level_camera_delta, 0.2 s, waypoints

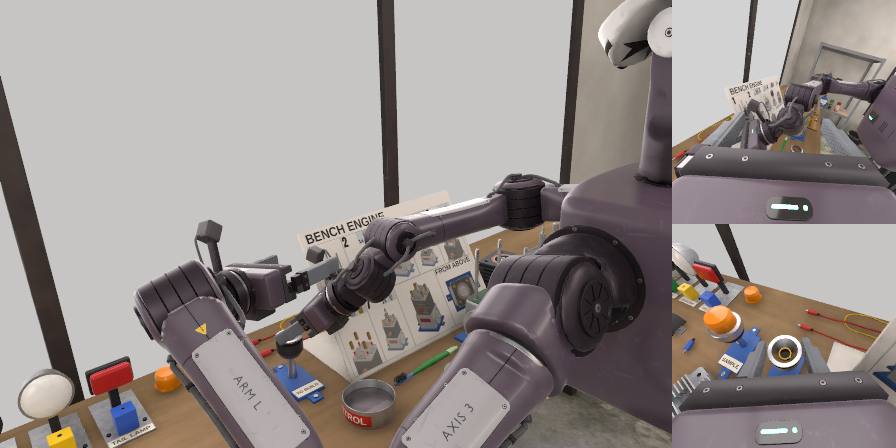R -118 506 876, -73 61 31, 40 0 92, 50. L -74 311 727, 60 7 80, 79 -17 -58, 110. Base. Camera 618, -2 33 94, 100 6 0

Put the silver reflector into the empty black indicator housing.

R500505500500500500496 L500500500500500500500 B500500500
